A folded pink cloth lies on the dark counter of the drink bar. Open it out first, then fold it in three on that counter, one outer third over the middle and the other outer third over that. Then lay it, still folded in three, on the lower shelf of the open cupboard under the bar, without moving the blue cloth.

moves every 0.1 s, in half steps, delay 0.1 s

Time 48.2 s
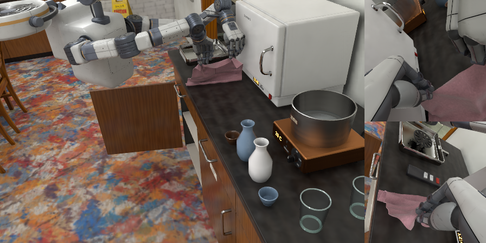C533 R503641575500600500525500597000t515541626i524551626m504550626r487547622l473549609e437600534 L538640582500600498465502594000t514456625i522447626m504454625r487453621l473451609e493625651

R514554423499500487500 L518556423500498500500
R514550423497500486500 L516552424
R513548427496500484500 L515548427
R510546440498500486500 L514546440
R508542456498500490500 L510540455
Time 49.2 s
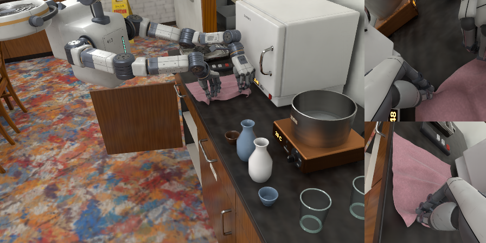C533 R509666549516599498525498597000t515541626i524551626m504550626r487547622l473549609e433616525 L543665556501600498465502594000t514456625i522447626m504454625r487453621l473451609e491631629

R499518507 L499520509
R500510504 L500510504
Re503496501 L499506503t503479492
hold
hold
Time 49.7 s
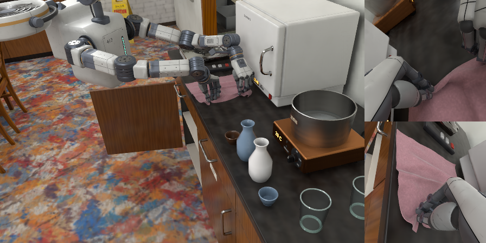C533 R509670551514599498525498597000t515541625i524551626m504550626r487547622l473549609e434617526 L543669558501600497465503594000t514455625i522447626m503454625r487453621l473451609e491633631

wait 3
R499502498 L500506500t503480492i498515494m501504497
R498502496t501513495i497495498m500499498r500506501l498505501 L501506497t502490496i498508497m500498499r500494501l499494501
R500502494t501495499i499507500m500511500r499514501l498513501 L500506496t501508500i498494500m499486501r499486501l497485501
R500502494t500483499i499517500m500517500r499522500l499520501 L500506496t501517500i498489499m500479501r500478500l499481500
R500502494t501480499i499518499m501515499r500519500l501518499 L502506495t502523500i499482500r500481500l501482499
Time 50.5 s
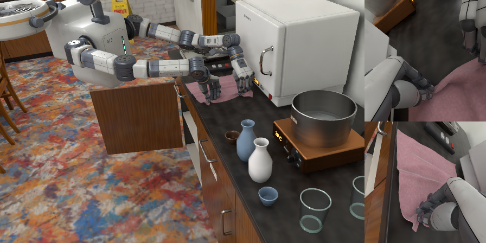C533 R508670550514599498525498597000t514542625i522553626m503553625r487553622l471554610e434617526 L543669557501600497465503594000t513455624i522447626m503451625r487448622l471446610e491633630

R499502492i498518499m501512500r501511499 L503504492t502521499i499481499m501486500r501489499
R499502492t500493500i498513498m500506500l501506499 L501504493t501518499i499485498m501490500
R500502494 L501504493t500513499i499490498r500499500
R498500494i500500501 L501502493l500499500
R497500493i501496501 L501500493t500496500i501500500m500501500r500503500l500503500
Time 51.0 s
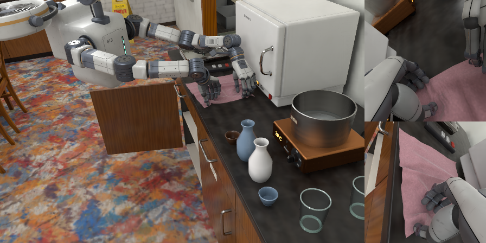C533 R508671548514599499525498597035t515523624i520575624m504570625r488570622l472573609e433617525 L544669555501600497465503594037t515479623i520425624m504429625r488430621l472428609e491632628

R499492492i501495501 L501492493t501485499i501507501m500503500
R500482496 L500482496t501477497i500511500m500505499
R498468505i500498500 L498468505t501481497i500510500m500505499
R492460518501498502500t500501500 L497460519t501488497
R484468545500496504500 L491468547t499514503i500498501m500496501r500497500l500497500e510500556
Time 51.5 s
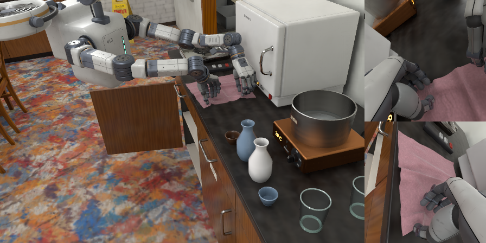C533 R508667547514599498525498597033t515523624i521571625m504571625r488571621l472573609e432616524 L544666555501600498465502594015t516462621i521432624m504433624r488432621l472431609e491630627

R477484570500494506500 L487482573500498500500i500496501
R471494588501492508500e502486499 L483492589r500497500l500497500
R469498593503490507500e505488507 L481496595501498502500
R469500597503490507500e510492513 L479500602503498501500
R468500595501492508500 L478500600
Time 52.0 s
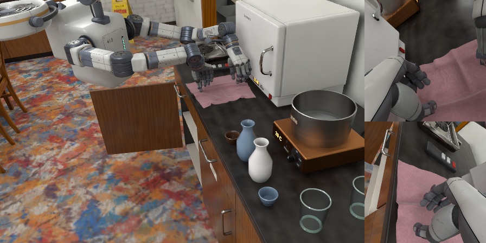C533 R501662566508600500518499598032t515524624i521570625m504571625r488571621l472573609e432611523 L540661574501600498464503593031t515476624i521430625m504429625r488429621l472427609e491633648

R468500595501492508500 L480500597
R470498590503492507500 L482498592500498500500
R476500573503492507500 L486498575
R482500555502494506500 L489500557
R491500530 L494500528503500501500
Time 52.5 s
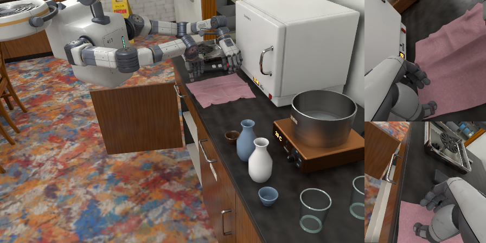C533 R492662590501600501511499599032t515524624i521570625m504571625r488571621l472573609e436611530 L535661599501600498462503592031t515476624i521430625m504429625r488429621l472427609e484633672

L499500509
hold
hold
R500516496e499502498 L501516497
R499532492498500501500 L502532495
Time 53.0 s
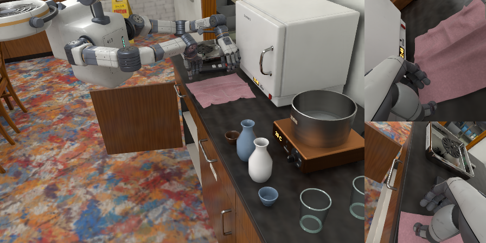C533 R491662594500600502510498600032t515524624i521570625m504571625r488571621l472573609e437611531 L534662603501600499462501592031t515476624i521430625m504429625r488429621l472427609e483632675

R500538494 L502538495
R500532496 L501532497
R499524498 L500524500
R499516498 L500516500
R500508500
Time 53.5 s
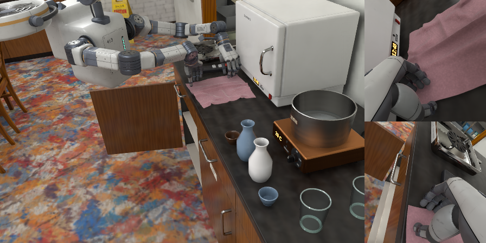C533 R491670593500600501510499600032t515524624i521570625m504571625r488571621l472573609e437615531 L534670602500600499462501592031t515476624i521430625m504429625r488429621l472427609e482634675

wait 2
Rt500499500 L500504500
L500506500
Rm500499500
L500506500500500500500
Lt500501501
hold
Rt500504500i500496500m500495500r500495500l500495500 Lt500496501i500504501m500504501r500505500l500505500
R500506500496500500500 L500508500503500501500t500495500i500504500m500504500
R500506500494500500500t500505500i500496500m500495500r500495500l500495500 L500508500505500502500t500494500i500505500m500505500r500505500l500505500
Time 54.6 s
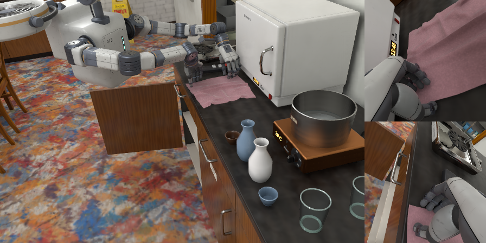C533 R491670593500600501510499600031t515523624i521570625m504569625r488570622l472572609e437615531 L534670602501600498462502592031t515476625i521431625m504430625r488430621l472428609e482635675

R501506502t500505500i500496500m500495500r500495500l500495500 L502510499503500503500t500493500i500506500m500506500r500505500l500505500
R500506500498500501500t500504500i500496500m500496500r500495500l500495500 Lt500494500r500505500l500505500
Rt500504500i500496500m500496500r500495500l500495500 Lt500495500i500505500m500505500r500505500l500505500
Rt500504500i500495500m500495500r500495500l500495500 L499510503t500494500i500507500m500505500r500505500l500505500
Rt500504500i500495500r500495500l501495500 Lt500494500m500505500r500505500l500505500
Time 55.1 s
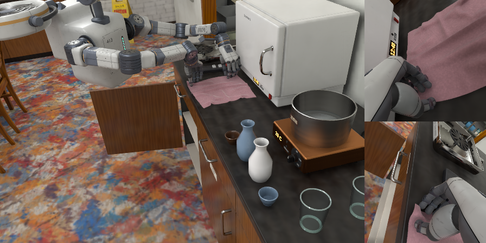C533 R491671593500600498510502599019t515530624i521565625m504561625r488561622l472564609e438614532 L535670602500600500462500592016t515469625i521438626m504438625r488438622l472437609e482635674

Rt500505500i500494500m500495500r500495500l501495500 Lt500493500i500506500m500505500r500505500l500505500
Rt500505500i500494500m500495500r500495500l500495500 Lt500493499i500507499m500505499r500505500l500505500
Rt500505500i500493499m500495500r500495500l500495500 Lt500492499i500507499m500505500r500505500l500505500
Rt500505500i500492499m500495500r500495500l500495500 Lt500491499i500506500m500505500r500505500l500505500
Rt500505500i500493499m500495500r500495500l500495500 Li500505499m500504500r500505500l500505500
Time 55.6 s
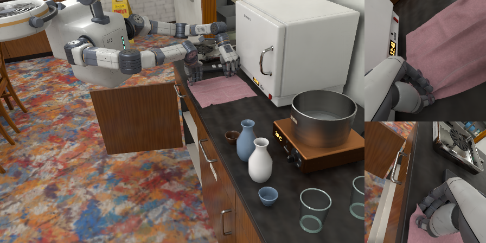C533 R491670593500600498510502599006t515536625i521559626m504554625r488554622l472556609e438614532 L534670602500600500462500592001t515463625i521447625m504445625r488446622l472444609e482635674

Rt500506500i500494500m500495500r500495500l500495500 Lt500492499i500505499m500505500r500505500l500505500
R500504496t500506500i500493499m500494500r500496500l500496500 L501508497t500494499m500505500r500504500
R501492491i500493499 L501496493t500491497i500504499m500501499
R503478486t501508497i499495498m501497498 L502482488t501483494i499508497m500503498
R503468486t502517494i499491497m501495497 L503470486t501477491i499511495m500504497
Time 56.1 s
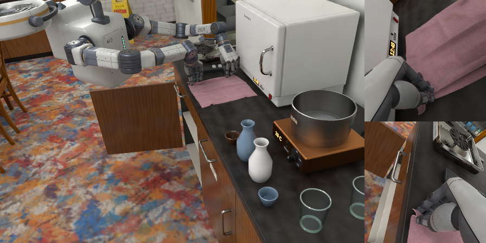C533 R491670592500600498510502599000t515538626i522553626m503549627r487548622l472549609e437614532 L534670602500600501462499592000t515459626i521450626m504451626r487452622l472451609e483635673

R502468488t502525491i498488495m501493496 L504468488t503476491i498513495
R501480493t503527490i499487495 L501480493
hold
R500498500 Lt501501500i500502499m500499500r500498500
Rt503525490m501492496 Lt502502500i500501499r500496500l500496500
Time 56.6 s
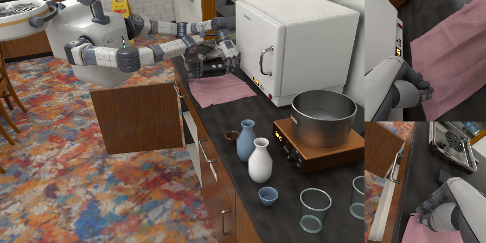C533 R491664590500600498510502599000t515540626i524551626m503549626r487547622l472549609e437611530 L535664599500600501462499592000t513455625i521449626m504450625r488453622l472451609e485633671

hold
Lt502491496i499506498m501502499r500498500
hold
Lt501496499i500504499m500501500
Lm500501500
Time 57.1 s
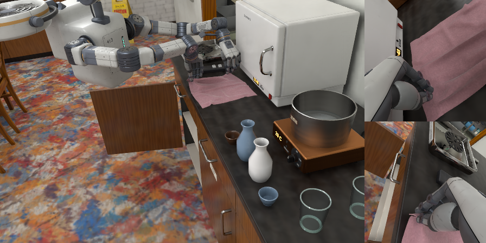C533 R491664590500600498510502599000t515540626i524551626m503548626r487547622l472549609e437611530 L535664599500600501462499592000t514456624i521448626m504450625r488449622l472447609e485633671

Lt501497499i500503499
Lt501498499i500502499
hold
Lt501497499
Li500503499
Lt501496498
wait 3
L499502503500498500500t501500500i500499500m500497500r500497500l500497500
L497504503500496500500t500510501i501488502m500492500r500488501l499491501
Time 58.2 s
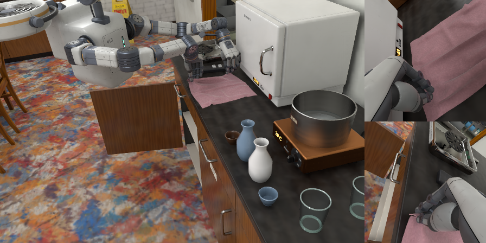C533 R491664590500600498510502599000t515540626i524551626m503548626r487547622l472549609e437611530 L535664599500600501462499592000t514457624i522449626m504450625r488449622l472447609e485633671

L497506503500496500500t500518501i501484501m500483501r500484501l501487500
L497506503500496500500t500518500i499484500m500487500r500488500l500489500
L498506505497496499500i499490499m500488500r500491499l499489499
L496506506497496499500t500504500i499496499r500495499l500493500
L495506504500496500500
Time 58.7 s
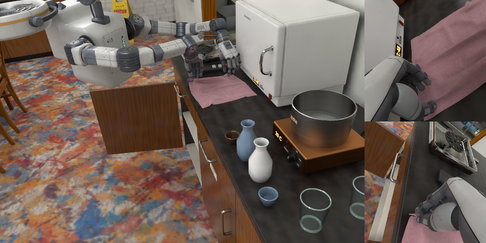C533 R491664590500600498510502599000t515540626i524551626m503548626r487547622l472549609e437611530 L534666601500600500458500591029t515476624i522431626m504433625r487432622l472431609e483634673

L497506503r500498500l501498500
L497508503500498500500
L499514503
L499520503500498500500
L500520500
